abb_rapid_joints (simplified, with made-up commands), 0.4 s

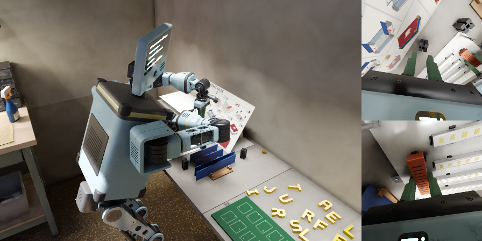R joints 108 4 -104 118 66 -87 117, 335 36 884, 26 -1 -96, 0 100 0, 28. L joints 116 24 -90 87 -88 91 -4, 536 101 998, 2 0 -100, -92 -38 -2, 24. Torso joints 443. Base. Camera -341 -1061 1842, 46 73 -51, 85 -53 1
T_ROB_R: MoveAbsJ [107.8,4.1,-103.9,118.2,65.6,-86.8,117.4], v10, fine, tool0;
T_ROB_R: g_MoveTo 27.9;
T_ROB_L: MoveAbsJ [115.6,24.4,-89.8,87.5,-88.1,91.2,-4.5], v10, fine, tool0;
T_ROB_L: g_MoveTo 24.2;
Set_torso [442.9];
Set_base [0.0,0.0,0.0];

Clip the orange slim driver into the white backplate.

T_ROB_R: MoveAbsJ [108.3,4.1,-104.2,118.3,66.0,-86.3,117.6], v10, fine, tool0;
T_ROB_R: g_MoveTo 42.9;
T_ROB_L: MoveAbsJ [115.5,24.4,-89.9,87.5,-88.1,91.1,-4.5], v10, fine, tool0;
Set_torso [443.9];
